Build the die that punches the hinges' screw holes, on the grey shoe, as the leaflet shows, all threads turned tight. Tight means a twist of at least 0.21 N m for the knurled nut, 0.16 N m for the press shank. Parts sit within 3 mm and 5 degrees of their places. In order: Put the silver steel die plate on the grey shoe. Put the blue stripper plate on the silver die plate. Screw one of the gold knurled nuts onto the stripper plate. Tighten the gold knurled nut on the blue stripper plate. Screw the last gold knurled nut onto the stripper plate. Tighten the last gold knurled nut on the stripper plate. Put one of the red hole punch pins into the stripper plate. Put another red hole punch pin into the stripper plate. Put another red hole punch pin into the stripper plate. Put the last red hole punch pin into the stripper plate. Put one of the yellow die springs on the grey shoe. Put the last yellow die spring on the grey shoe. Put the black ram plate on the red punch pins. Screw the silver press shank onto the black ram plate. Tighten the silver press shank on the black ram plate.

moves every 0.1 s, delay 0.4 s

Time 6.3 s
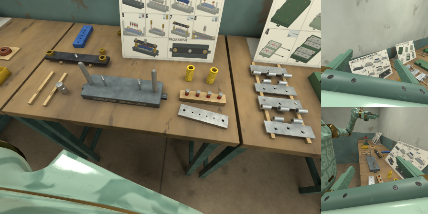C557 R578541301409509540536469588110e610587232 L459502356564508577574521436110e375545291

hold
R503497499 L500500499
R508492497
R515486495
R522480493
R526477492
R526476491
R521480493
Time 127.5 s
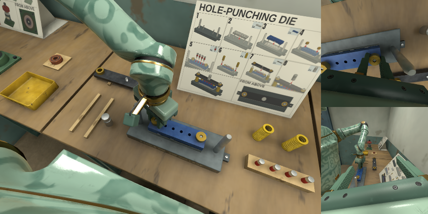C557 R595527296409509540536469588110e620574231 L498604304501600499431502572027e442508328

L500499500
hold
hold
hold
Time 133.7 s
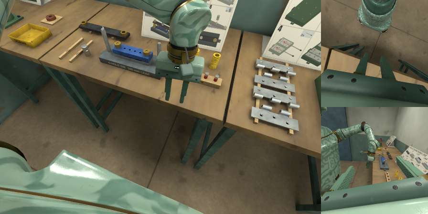C557 R594526295409509540536469588110e620574232 L513592318496597475402502520031e449510329

L517505515494484499500
L516504512494484499500
L515503510494483498500
L513503510494483498500
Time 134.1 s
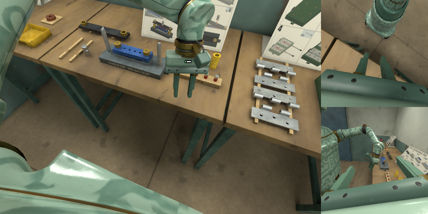C557 R594526295409509540536469588110e620574232 L521595324503594465400501496031e453517330

L513503511494483498500
L515503512494483497500
L515504512495484497500
L515504512495484496500
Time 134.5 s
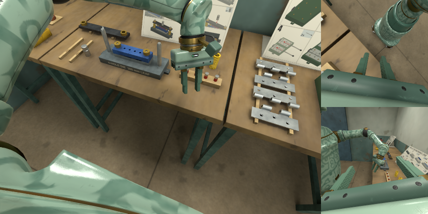C557 R594526295409509540536469588110e620574232 L527596329512590459404501474031e455522331

L515503513495483496500
L515503513495483496500
L515502512495484495500
L514502512496483495500e495508501
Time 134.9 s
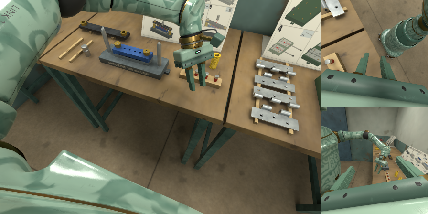C557 R594526295409509540536469588110e620574231 L533598335526585455414500450031e455528332

L514502512496483495500e494507500
L516504514496483494500e498511500
L518504517497484494500e500513499
L519504519498484494500e503513499
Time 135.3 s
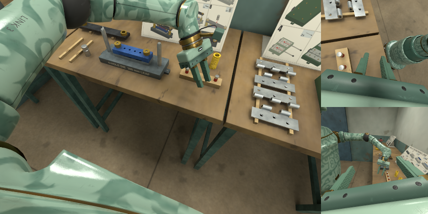C557 R594526295409509540536469588110e620574231 L540600340543579457429500429031e454534332

L519504519498483494500
L518504517498484494500
L516503516498485494500
L512502512499488495500
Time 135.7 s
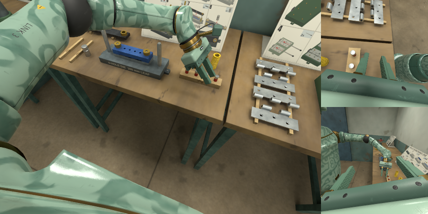C557 R594526295409509540536469588110e620574231 L548602348561572467452500412031e455540332

L507501508500492497500
L503500503
L501500500500499499500
hold
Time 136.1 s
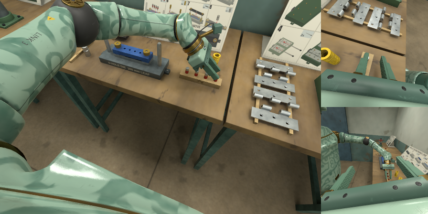C557 R594526296409509540536469588110e620574231 L556604356573565480475500403031e456545332

hold
L499506502
L500513503
L500516502
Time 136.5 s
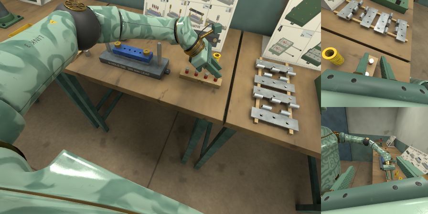C557 R594526296409509540536469588110e620574231 L557604357576564484480500402031e456546332

L500513501
L500507499
L500502499
hold
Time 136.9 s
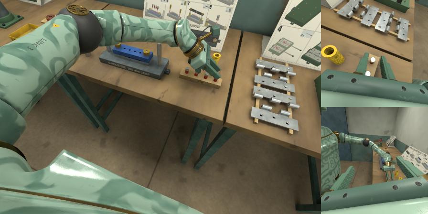C557 R594526296409509540536469588110e620574232 L557607358575564484479500402031e457548331

L499500500500500500477
hold
hold
hold
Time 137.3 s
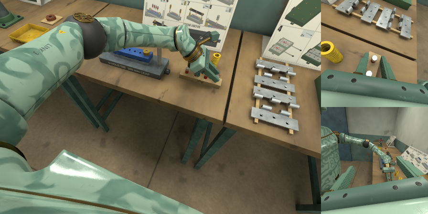C557 R594526296409509540536469588110e620574231 L557611358576564484479500402031e458551331

L500499499
hold
hold
L500491500
